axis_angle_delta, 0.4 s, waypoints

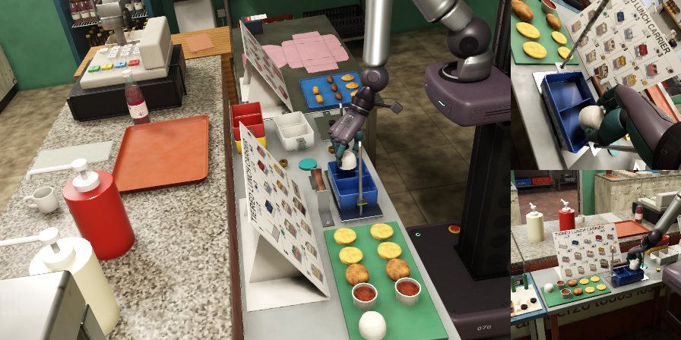R 441 134 97, 5 -7 -100, 82 57 0, 30, tips 14 16 124, 15 76 125, 6 45 63, -10 43 56, -22 41 51. Base. Camera 688 1254 872, 1 -83 -56, -99 7 -13

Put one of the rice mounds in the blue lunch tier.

position: -0.2 0.2 -2.3; gripper: 1.5; thumb: 0.1 1.5 -0.2; index: 0.1 -1.4 -0.2; middle: 0.0 0.0 0.0; ring: 0.0 0.0 0.0; little: 0.0 0.0 0.0
base: 0.0 0.0 0.0
